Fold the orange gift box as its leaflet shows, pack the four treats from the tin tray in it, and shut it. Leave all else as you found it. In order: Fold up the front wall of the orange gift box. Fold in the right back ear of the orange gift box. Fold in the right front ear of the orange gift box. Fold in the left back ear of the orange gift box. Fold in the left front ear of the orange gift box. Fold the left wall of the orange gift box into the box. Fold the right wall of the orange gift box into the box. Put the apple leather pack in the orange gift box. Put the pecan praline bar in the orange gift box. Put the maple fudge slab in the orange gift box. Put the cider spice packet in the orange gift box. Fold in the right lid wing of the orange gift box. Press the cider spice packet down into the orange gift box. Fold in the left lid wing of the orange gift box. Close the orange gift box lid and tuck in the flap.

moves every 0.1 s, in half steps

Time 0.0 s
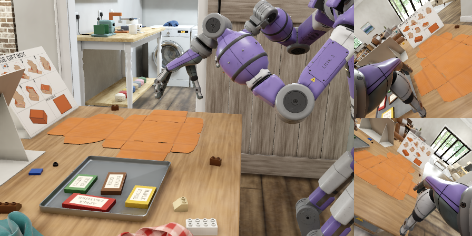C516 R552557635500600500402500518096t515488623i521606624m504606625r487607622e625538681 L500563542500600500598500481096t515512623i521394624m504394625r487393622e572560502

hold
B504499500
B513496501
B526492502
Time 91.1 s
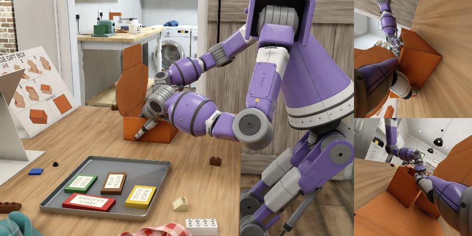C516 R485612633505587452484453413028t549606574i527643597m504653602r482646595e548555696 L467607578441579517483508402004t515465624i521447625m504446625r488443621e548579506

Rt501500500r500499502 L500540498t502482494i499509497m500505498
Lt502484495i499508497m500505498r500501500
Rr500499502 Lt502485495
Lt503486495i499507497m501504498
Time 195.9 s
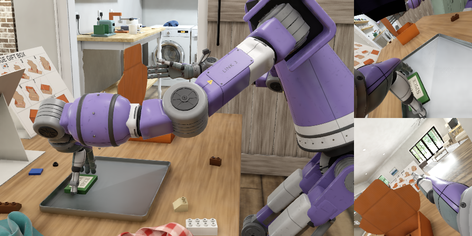C516 R486570648445521419416493555030t556604574i527643596m504653602r482645597e599569642 L438608490500600502484502401096t515513623i521394624m504393625r487393622e502553461

hold
hold
hold
Lt500495501i500504501m500505500r500506500
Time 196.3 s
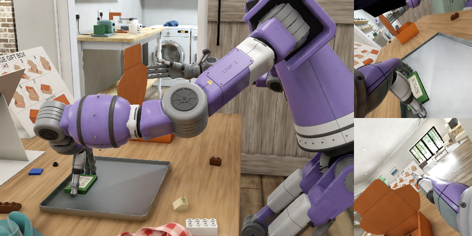C516 R486570648445521419416493555030t556604574i527643596m504653602r482645597e599569642 L438609490500600502484502401096t515512623i521394624m504393625r487393622e502554461

Lt500490502i500509502m500511501r500512500
Lt500490501i500509501m500512500r500511500
Li500507500m500505500r500504500
Lt500499500i500502500r500499500
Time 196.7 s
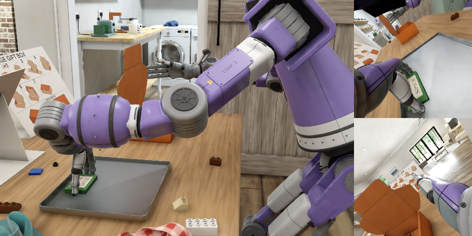C516 R486570648445521419416493555030t556604574i527643596m504653602r482645597e599569642 L438609490500600502484502401087t515505624i521403625m504403625r487403622e502554461

Lt500491502i500503501m500501500r500501500
Lt500483502i500507502m500504500
Lt500476502i500511502m500506501r501503500
L500490500
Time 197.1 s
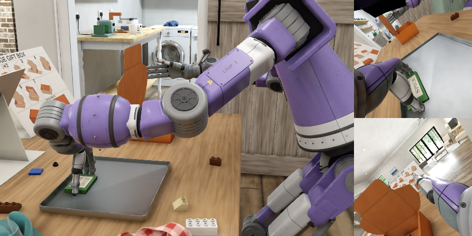C516 R486570648445521419416493555030t556604574i527643596m504653602r482645597e599569642 L438608490500600502484502401084t515503625i521403626m504403625r487403622e502553461

L500470500i499512501m500507500r500503500
L500442500r500504500
L502418502e503476473
L510412517i500512501m501507500r500504501e505478473
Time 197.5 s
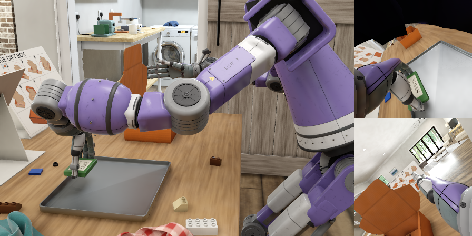C516 R486570648445521419416493555030t556604574i527643596m504653602r482645597e599569642 L439594491500600502484502401084t515503625i521404626m503404625r487404621e503551458

L523426542
L535450564
L543474582
L546490587
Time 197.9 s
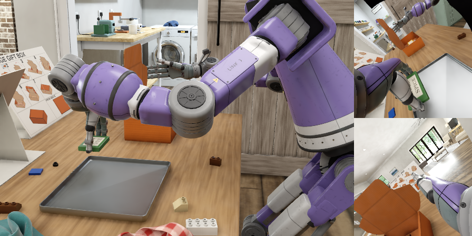C516 R486570648445521419416493555030t556604574i527643596m504653602r482645597e599569642 L446585505500600501484501401084t516503625i521404625m504404625r487404622e505551455

L546496591502498500500r500502500
L548496591
L548496591
L548496591
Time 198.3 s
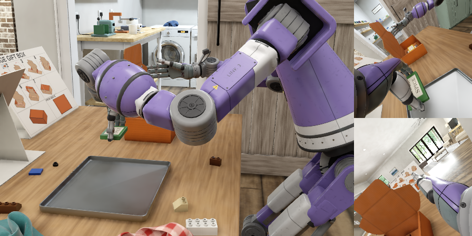C516 R486570648445521419416493555030t556604574i527643596m504653602r482645597e599569642 L457584524500600502485502401084t515503625i521404625m504404625r487403622e506557458

L548496591
L548496591
L546496589
L544496590
